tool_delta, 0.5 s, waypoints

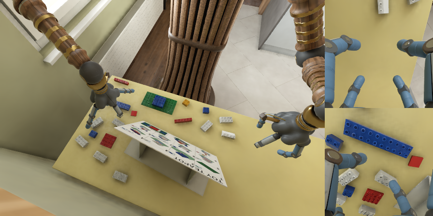R -266 726 368, -2 100 -2, 74 0 -68, 75, tips 0 -47 179, 144 0 160, 0 47 179, -146 0 157. L 461 649 186, 1 100 0, -42 0 91, 106, tips 0 63 179, 63 0 179, 0 -63 179, -63 0 179. Base. Camera 1493, 0 89 46, 100 0 0

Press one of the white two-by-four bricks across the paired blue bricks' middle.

R393467518500502516501t500500500i503500498m500500500r501500500 L500500500500500500501i500500500m500500500r500500500 B500500500
